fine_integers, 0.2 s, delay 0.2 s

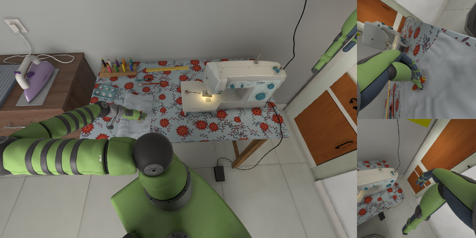R 511 96 598, 0 0 -100, 100 0 0, 118, tips 15 -28 141, 23 110 144, 6 110 144. L 157 620 21, 35 31 -88, -74 66 -6, 10, tips 15 -27 146, 23 -54 144, 6 -51 143. Camera 12 56 860, 33 41 -85, 79 -62 0
51134,9558,59826,22204,22208,-31,11810,1507,-2774,14082,2316,11015,14384,617,11042,14376,15705,61990,2087,-11098,24289,1935,1050,1519,-2731,14638,2307,-5412,14432,566,-5149,14348

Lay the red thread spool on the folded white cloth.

51132,9556,59827,22210,22213,-20,11810,1507,-2774,14083,2316,11015,14384,617,11042,14376,15660,61985,2080,-11100,24289,1934,1595,1527,-2388,14640,2335,-5749,14407,567,-5550,14323
